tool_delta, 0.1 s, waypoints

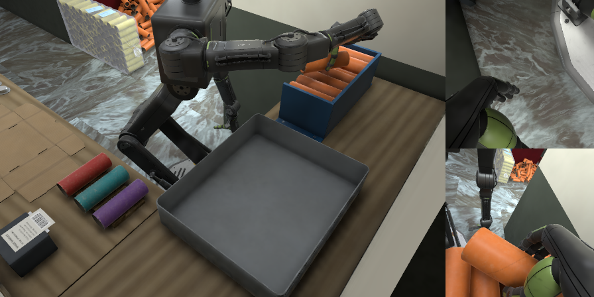R 349 666 1086, -19 98 -5, -34 -2 94, 49, tips 15 13 125, 21 77 126, 4 76 126, -13 75 122, -28 75 109. L -10 1331 1436, -63 72 30, -74 -67 8, 96, tips 15 12 123, 21 -106 124, 4 -106 125, -13 -107 122, -28 -104 102. Base. Camera 1685, -1 71 70, 100 1 0

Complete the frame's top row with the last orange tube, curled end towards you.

R423545476473494570484t500513499i500492499m500498499r500499500l500500500 L501501500500500500500t500500500 B500500500
